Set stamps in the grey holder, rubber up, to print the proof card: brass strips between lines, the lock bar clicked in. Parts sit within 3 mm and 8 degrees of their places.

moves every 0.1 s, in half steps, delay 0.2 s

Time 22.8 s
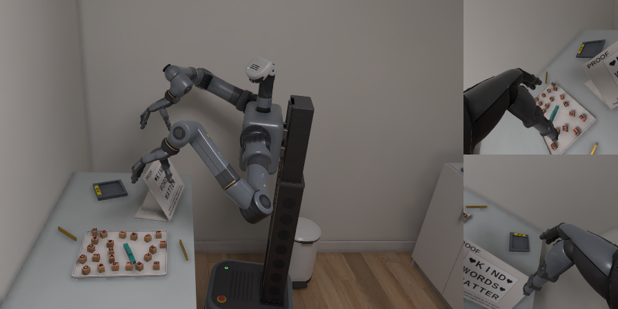C525 R431658641501600500400501509096t517487622i529606624m506607625r482607621e473623726 L444670550501600501600499490096t517513622i529394623m506393625r482393621e534679529

hold
Lm500502500
Lm500519499r501511501
Lm500544486r504542495
Li500501500m500556464r505563468
Lm500543457r504553450
Lm500520468r501527455
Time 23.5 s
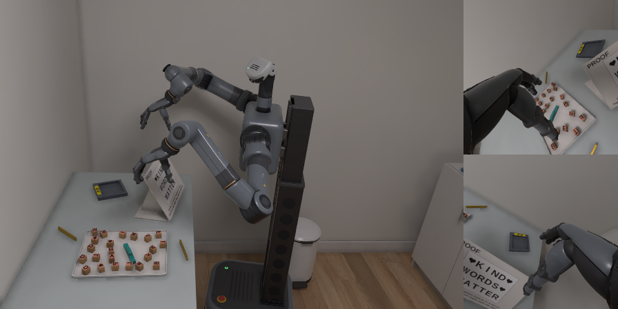C525 R431658641501600500400501509096t517487622i529606624m506607625r482607621e473623726 L444670550501600501600499490081t517513622i529394624m506436611r486434615e534679529

hold
Lm500502493
Li500501501m500501495r500499495
L511494501t500494502i499511502
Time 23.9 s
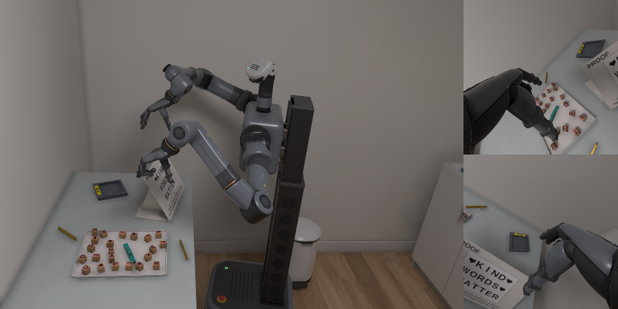C525 R431658641501600500400501509096t517487622i529606624m506607625r482607621e473623726 L444670550501600501600499490071t517513622i529395624m506456579r487461571e534679529

L524484502t500489502i498517502
L547474505t500488501e517506502
L572468510499500502500t500488500i499510499e546496500
L575468509t500490499i499509499e557484497
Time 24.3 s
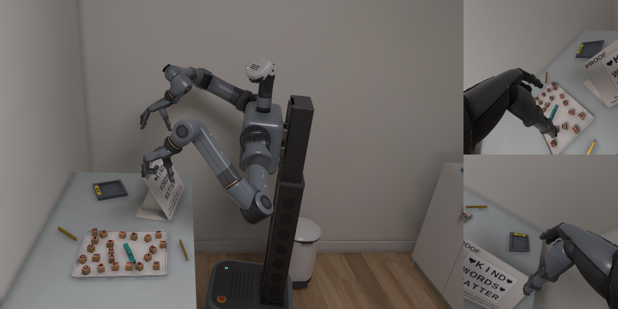C525 R431658641501600500400501509096t517487622i529606624m506607625r482607621e473623726 L449667550500600501600500490054t517503624i527410626m506457575r487460567e535680530

L558476507t500488500i499510500e548480497
L532486504t500487500i499512500e529484498
Lt500487500i499512500
L499500502t500490500i500505500
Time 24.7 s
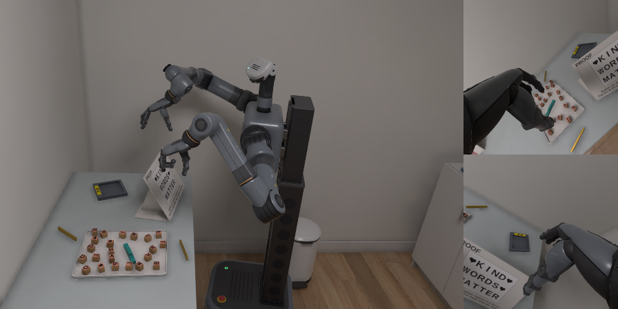C525 R431658641501600500400501509096t517487622i529606624m506607625r482607621e473623726 L461662551499600500600501491034t517490624i526422625m506457575r487460567e545678529

Lt500492500i500505500
Lt500503500
Lt501489498i499518496m500500498r500500498 B500500497
Lt500498500i500501500m500499500r500500499 B500500491
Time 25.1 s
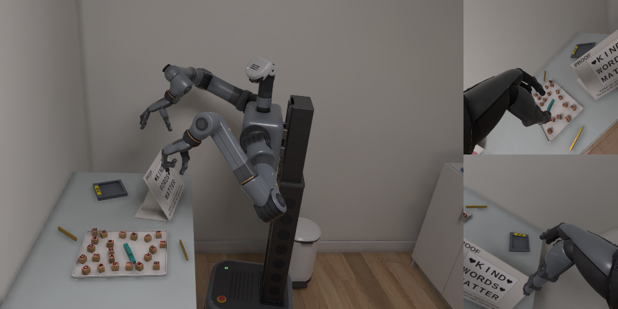C525 R431658641501600500400501509096t517487622i529606624m506607625r482607621e473623726 L461662552500600500600500490021t517481624i526430625m506457575r487460567e545677529

Lt500490499i499508498m500500499 B499500481
Lt499501501i501492502m500500501r500500501 B498500470
R500500504 B498500461
L500498504 B498500453
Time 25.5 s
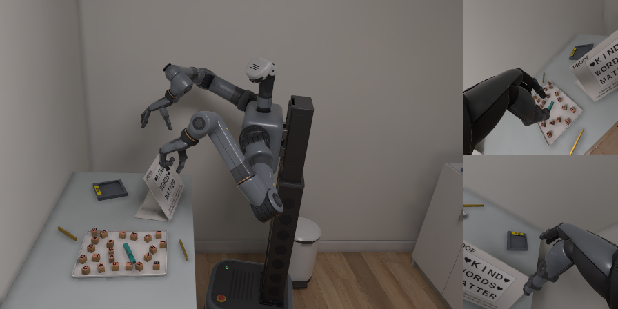C525 R431658649501600500401501515096t517487622i529606624m506607625r482607621e477623730 L456662558500600500599500484012t517474623i525435624m506456575r487460566e540677530

B498500446
R501500503 B497500439
B497500433
B497500427
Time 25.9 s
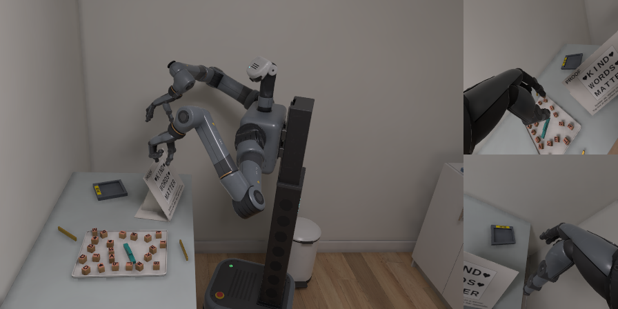C525 R433658667501600500404501529096t517487622i529606624m506607625r482607621e492623741 L444662573500600500596500470016t517476624i525431625m506456575r487460567e522677534

L501498502 B497500423
B496500419
L500500502 B496500417
B496500416
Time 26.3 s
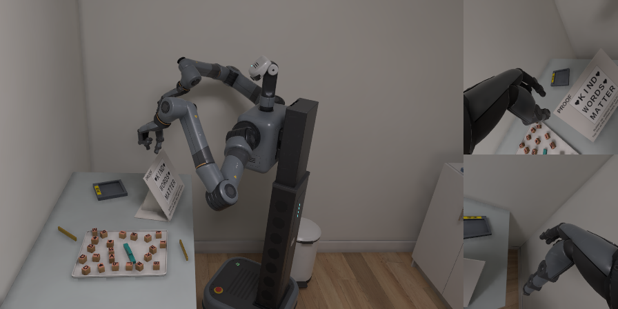C525 R442659697501600499415501552096t517487622i529606624m506607625r482607621e515623753 L430662604500600500585500447016t517476624i525431625m506456575r487460567e498677544

B496500417
B496500418
B497500420
B497500423
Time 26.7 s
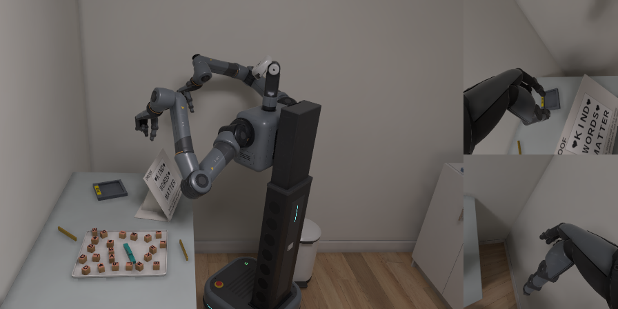C525 R457658720501600499428501569096t517487622i529606624m506607625r482607621e543623760 L424662632500600500572500430016t517476624i525431625m506456575r487460567e475677561

B497500428
B497500434
B497500441
B497500449
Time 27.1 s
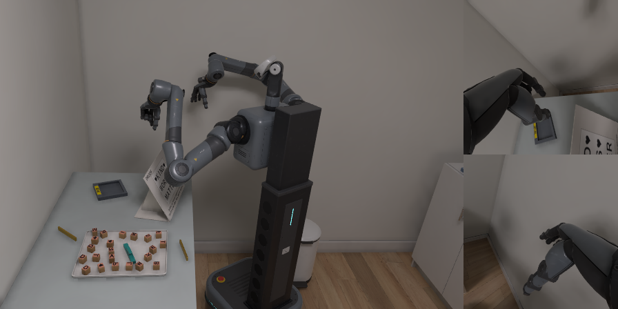C525 R475658740500600499445501583096t517487622i529606624m506607625r482607621e568623760 L424662661500600500555500416016t517476624i525431625m506456575r487460567e459677580

L498500496 B498500457
B498500465
R497500499 L499500498 B499500474
B499500483
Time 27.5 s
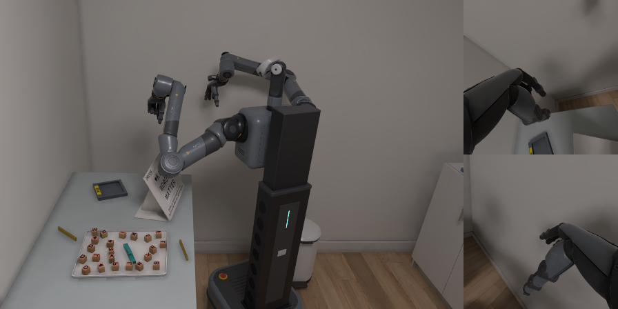C525 R490658751500600499457501590096t517487622i529606624m506607625r482607621e583623757 L428662679500600500542500409016t517476624i525431625m506456575r487460567e452677594

L501500497
R499500498 B500500499
B500500499
B500500497
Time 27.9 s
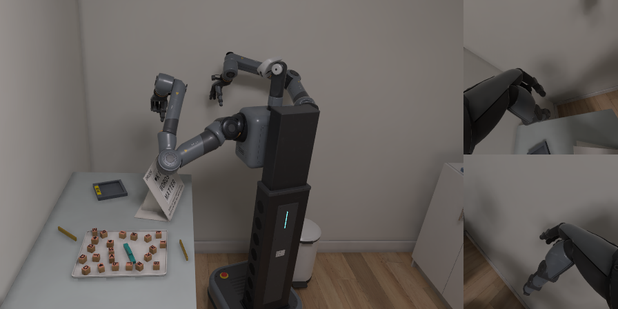C525 R492658752500600499459501591096t517487622i529606624m506607625r482607621e587623756 L429661681500600500540500408016t517476624i525431625m506456575r487460567e450677597

B500500494
B500500492
B499500490
B499500489
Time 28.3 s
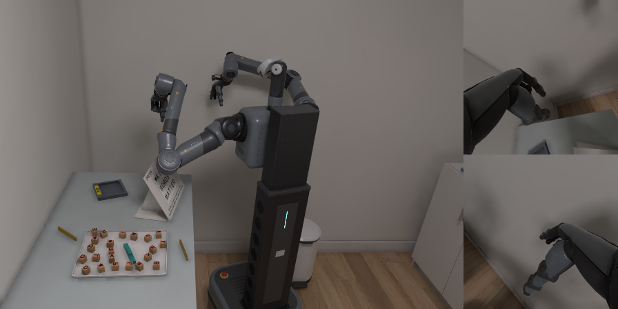C525 R493658753500600499460501592096t517487622i529606624m506607625r482607621e588623756 L429662683500600500539500408016t517476624i525431625m506456575r487460567e449677599

B499500488
B500500487
L500500500 B500500485
B499500484
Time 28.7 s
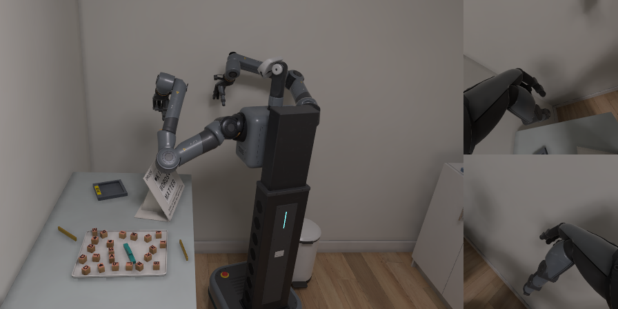C525 R497658755500600499464501593096t517487622i529606624m506607625r482607621e592623755 L431661687500600500536500407016t517476624i525431625m506456575r487460567e448677602

B499500484
B499500484
B499500483
B499500482
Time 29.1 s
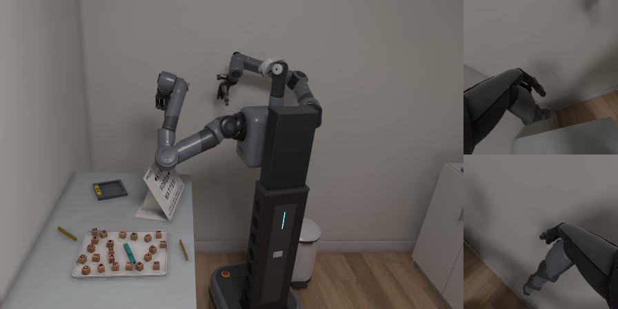C525 R502658757500600499468501595096t517487622i529606624m506607625r482607621e597623753 L433662693500600500531500405016t517476624i525431625m506456575r487460567e446677607

B499500482
B499500482
B499500482
B500500483
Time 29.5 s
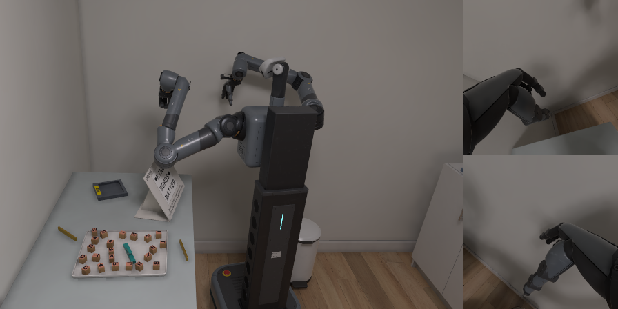C525 R509658760500600499473501596096t517487622i529606624m506607625r482607621e603623750 L436662700500600500526500404016t517476624i525431625m506456575r487460567e444677613

B500500483
B499500484
B499500484
B499500486
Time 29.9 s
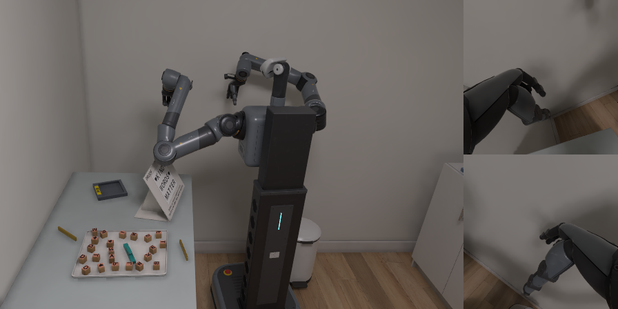C525 R514659763500600499478501598096t517487622i529606624m506607625r482607621e608623748 L439662706500600500521500402016t517476624i525431625m506456575r487460567e443677619

B499500487
B499500488
B500500489
B500500491
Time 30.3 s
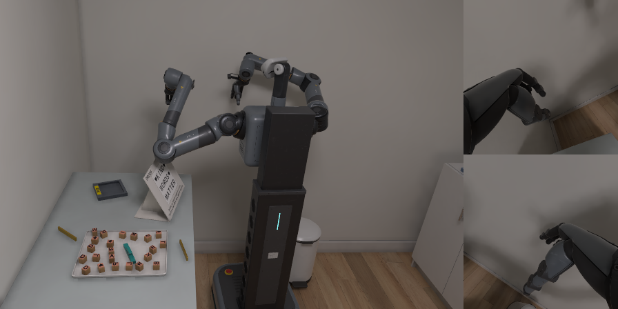C525 R519658764500600499482501598096t517487622i529606624m506607625r482607621e612623746 L441662710500600500517500402016t517476624i525431625m506456575r487460567e442677624

B500500492
B500500494
B500500496
B500500498
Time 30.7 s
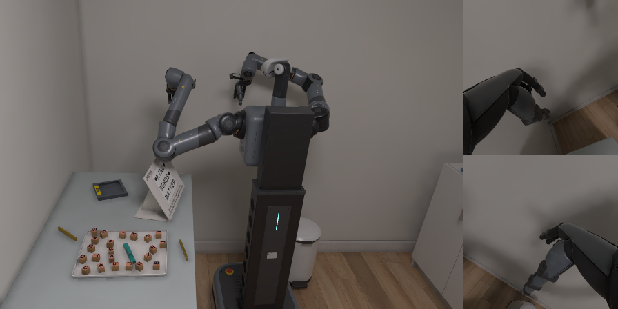C525 R522658765500600499485501599096t517487622i529606624m506607625r482607621e615623744 L443662714500600500515500401016t517476624i525431625m506456575r487460567e441677627

hold
hold
B500500499
hold
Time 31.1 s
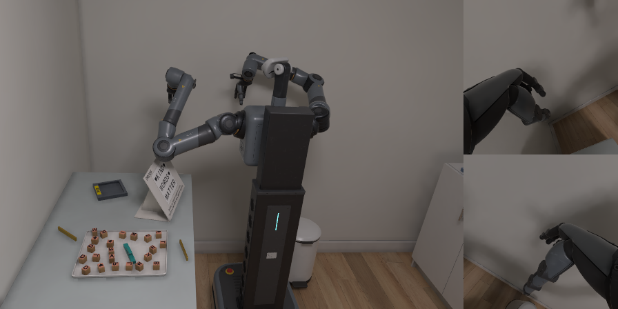C525 R523658765500600499485501599096t517487622i529606624m506607625r482607621e615623744 L443662714500600500514500401016t517476624i525431625m506456575r487460567e441677627

B499500498
B499500497
B500500496
B500500496
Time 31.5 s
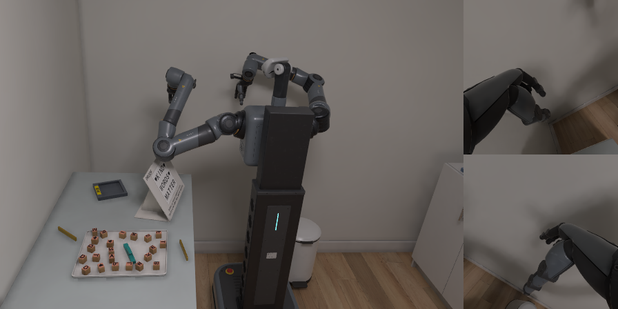C525 R523658765500600499485501599096t517487622i529606624m506607625r482607621e616623744 L443662714500600500514500401016t517476624i525431625m506456575r487460567e441677627

B500500495
B500500494
B500500494
B500500494
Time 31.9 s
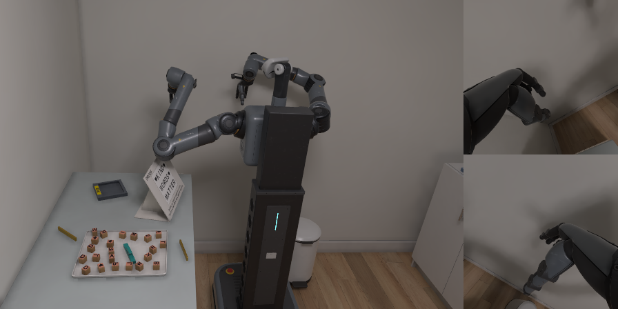C525 R525658766500600499487501599096t517487622i529606624m506607625r482607621e617623743 L445662716500600500512500401016t517476624i525431625m506456575r487460567e441677629

B500500494
B499500493
B499500493
B500500492
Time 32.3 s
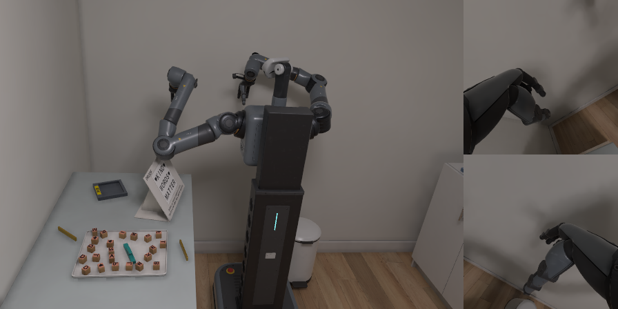C525 R528658766500600499489501599096t517487622i529606624m506607625r482607621e619623742 L446662719500600500510500401016t517476624i525431625m506456575r487460567e441677631

B500500492
B499500492
B499500492
B500500491
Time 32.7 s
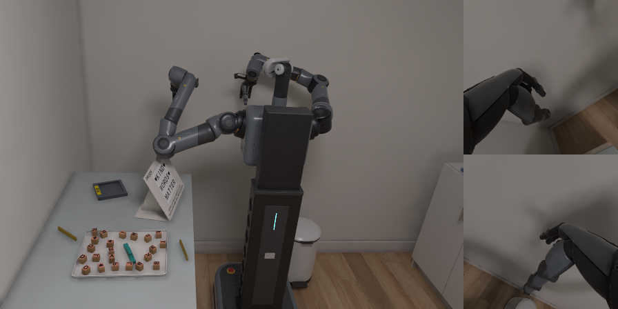C525 R530659767500600499491501600096t517487622i529606624m506607625r482607621e621623740 L448662721500600500508500400016t517476624i525431625m506456575r487460567e441677634

B500500491
B500500491
B500500491
B499500491
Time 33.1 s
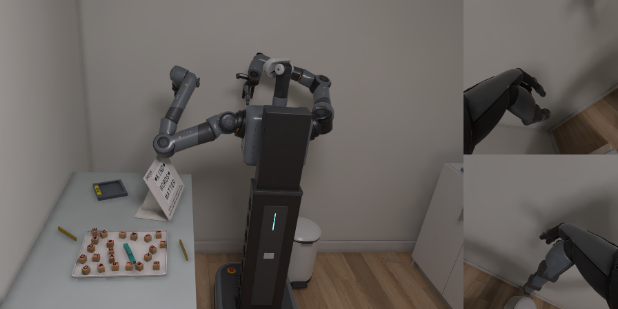C525 R533658767500600499494501600096t517487622i529606624m506607625r482607621e624623738 L450662724500600500506500400016t517476624i525431625m506456575r487460567e440677637

B499500491
B500500491
B500500491
R499500502 B499500491
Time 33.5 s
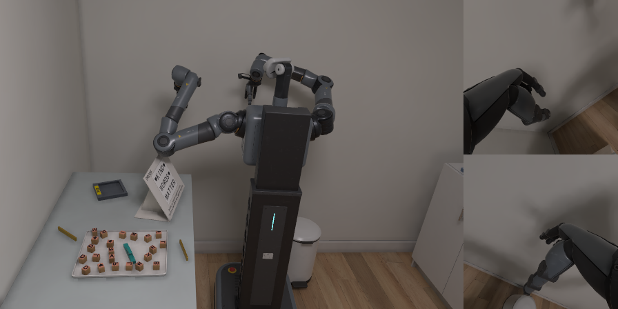C525 R537658768500600499496501600096t517487622i529606624m506607625r482607621e626623737 L452661726500600500503500400016t517476624i525431625m506456575r487460567e440677640

B499500491
B500500491
B500500492
B500500492
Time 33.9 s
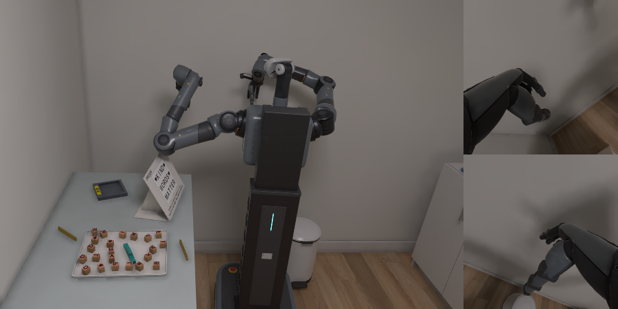C525 R540658768500600499499501600096t517487622i529606624m506607625r482607621e629623735 L454661729500600500500500400016t517476624i525431625m506456575r487460567e440677643

B500500492
B500500492
B499500493
B499500494
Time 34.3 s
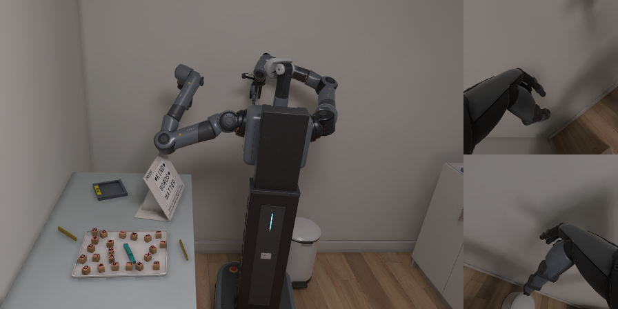C525 R543658769500600499501501600096t517487622i529606624m506607625r482607621e631623733 L456662732500600500498500400016t517476624i525431625m506456575r487460567e440677646

B500500494
B500500495
B500500495
B500500496
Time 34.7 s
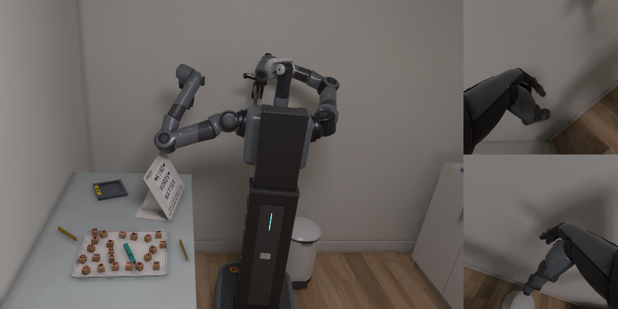C525 R545658769500600499503501600096t517487622i529606624m506607625r482607621e632623732 L458661733500600500496500400016t517476624i525431625m506456575r487460567e440677648

B500500496
B499500496
hold
B500500498
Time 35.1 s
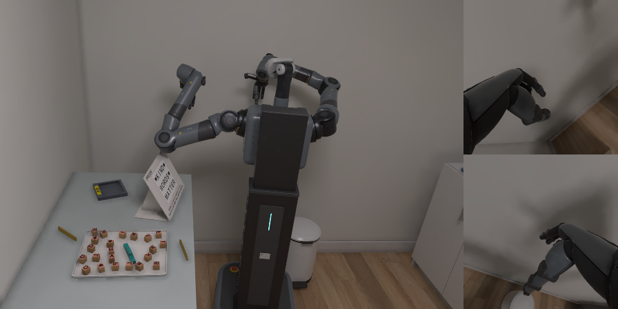C525 R546658769500600499504501600096t517487622i529606624m506607625r482607621e633623731 L459662734500600500495500400016t517476624i525431625m506456575r487460567e440677649

B500500499
hold
B500500499
B500500498
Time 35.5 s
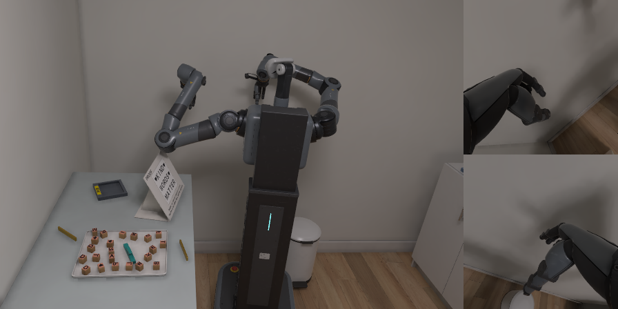C525 R547658769500600499505501600096t517487622i529606624m506607625r482607621e634623730 L459662735500600500495500400016t517476624i525431625m506456575r487460567e440677650

B500500496
hold
B492500498
B478500500
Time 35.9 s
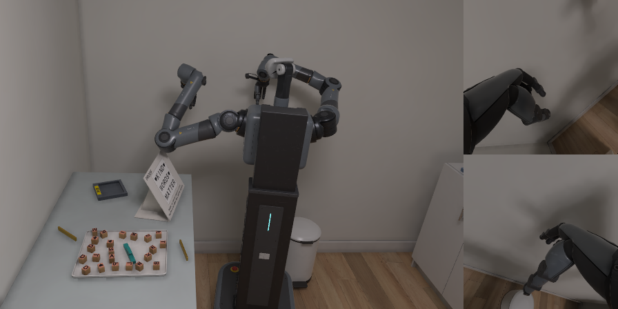C525 R548658769500600499506501600096t517487622i529606624m506607625r482607621e634623730 L460662736500600500494500400016t517476624i525431625m506456575r487460567e440677651

B462500500
B452500501
B447500501
B449500501
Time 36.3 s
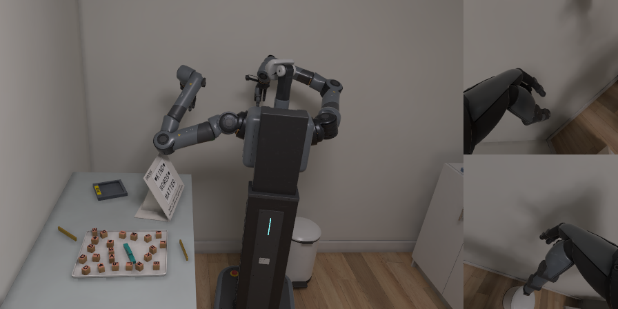C525 R547658752500600499506501600096t517487622i529606623m506607625r482607621e634623715 L459661718500600500494500400016t517476624i525431625m506456575r487460567e439677637

B459500500
B473500499
B488500501
B496500510
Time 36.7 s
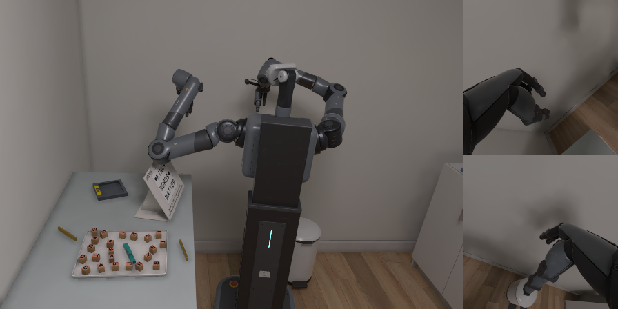C525 R546658736500600500506500600096t517487622i529606623m506607625r482607621e632623698 L458661703500600501494501400016t517476624i525431625m506456575r487460567e438677619

B497500526
L497500501 B493500544
R494496491 B490499558
B488499567
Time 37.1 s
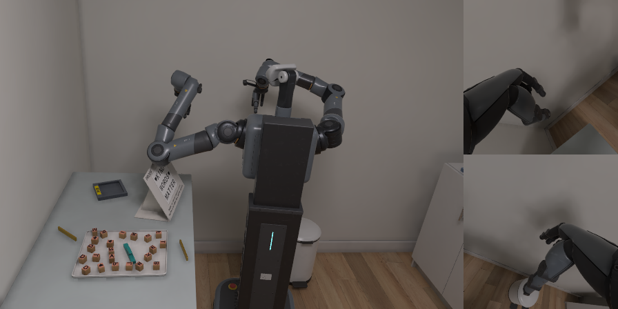C525 R539659735500600499499501600096t517487622i529606623m506607625r482607621e627623700 L453662696500600500500500400016t517476624i525431625m506456575r487460567e438677609

L498500493 B488499570
B488499567
B489499561
B490499550
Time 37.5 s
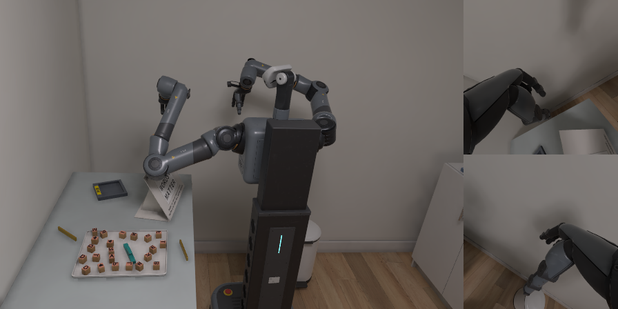C525 R511658720500600499477501597096t517487622i529606623m506607625r482607621e607623706 L436662662500600500523500403016t517476624i525431625m506456575r487460567e441678579

L503498500 B493500537
B496500520
R504502505 L502500506
L502500509
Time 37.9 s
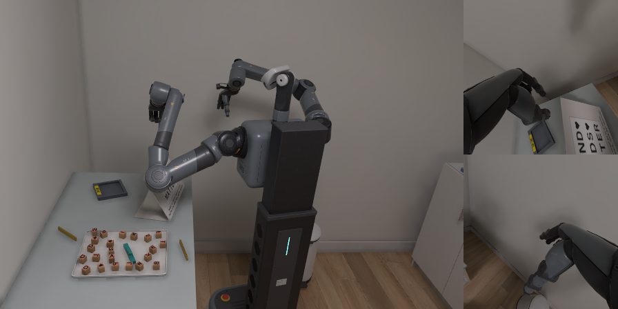C525 R501658711500600500467501595096t517487622i529606623m506607625r482607621e596623708 L432662647500600501532500405016t517476624i525431625m506456575r487460567e446677562

hold
hold
R500498497
hold
